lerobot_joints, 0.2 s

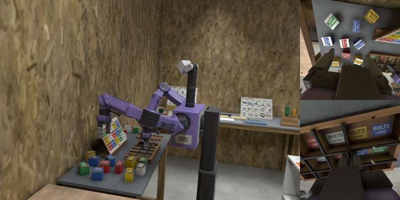R joints 125 3 55 114 -48 -59 99, 343 30 33, 0 0 -100, 13 -99 0, 20. L joints 142 69 49 96 -32 -119 66, 480 412 220, 0 0 -100, 6 -100 0, 94. Torso joints 739. Base. Camera -260 1718 682, 33 -93 -16, -94 -34 5
{"right_j1.pos": 124.7, "right_j2.pos": 2.8, "right_j3.pos": 55.1, "right_j4.pos": 113.9, "right_j5.pos": -48.0, "right_j6.pos": -58.6, "right_j7.pos": 98.7, "right_grip.pos": 21, "left_j1.pos": 142.0, "left_j2.pos": 69.0, "left_j3.pos": 48.9, "left_j4.pos": 96.1, "left_j5.pos": -31.8, "left_j6.pos": -119.5, "left_j7.pos": 66.0, "left_grip.pos": 100, "t1.pos": 739.1, "forward.pos": 0.0, "left.pos": 0.0, "turn_left.pos": 0.0}

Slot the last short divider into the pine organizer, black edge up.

{"right_j1.pos": 128.5, "right_j2.pos": 5.1, "right_j3.pos": 57.0, "right_j4.pos": 115.2, "right_j5.pos": -43.4, "right_j6.pos": -61.8, "right_j7.pos": 98.8, "right_grip.pos": 21, "left_j1.pos": 142.0, "left_j2.pos": 69.1, "left_j3.pos": 48.9, "left_j4.pos": 96.3, "left_j5.pos": -31.8, "left_j6.pos": -119.5, "left_j7.pos": 66.1, "left_grip.pos": 100, "t1.pos": 739.2, "forward.pos": 0.0, "left.pos": 0.0, "turn_left.pos": 0.0}
